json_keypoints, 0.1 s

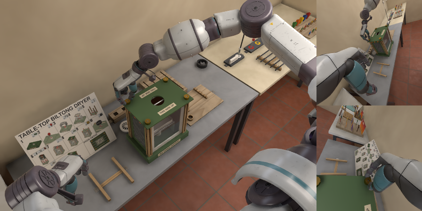R 761 122 300, -1 -1 -100, 50 87 -1, 3, tips 9 41 153, 34 73 155, 9 56 87. L 457 520 439, 0 0 -100, -70 71 0, 77, tips 21 -9 154, 30 -106 155, 6 -107 154. Base. Camera 11 572 1241, 50 -43 -75, -65 -76 0
{"right": {"points": [761.6, 123.4, 420.5, 754.7, 112.4, 300.6, 766.3, 132.5, 300.4], "thumb": [9.1, 40.5, 152.9], "index": [33.6, 72.5, 154.9], "middle": [8.9, 55.7, 87.2]}, "left": {"points": [457.5, 520.3, 558.8, 423.6, 554.8, 438.9, 491.4, 486.0, 438.8], "thumb": [21.2, -9.4, 153.5], "index": [29.8, -106.1, 154.6], "middle": [6.2, -106.7, 154.4]}, "base": [0.0, 0.0, 0.000]}

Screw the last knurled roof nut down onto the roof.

{"right": {"points": [761.8, 123.0, 420.2, 755.7, 113.3, 300.3, 765.7, 130.7, 300.1], "thumb": [21.6, 46.5, 150.9], "index": [27.1, 66.0, 152.0]}, "left": {"points": [457.3, 520.0, 559.0, 423.4, 554.5, 439.0, 491.3, 485.7, 439.0], "thumb": [21.2, -8.9, 153.5], "index": [29.8, -106.0, 154.6], "middle": [6.2, -107.1, 154.5]}}
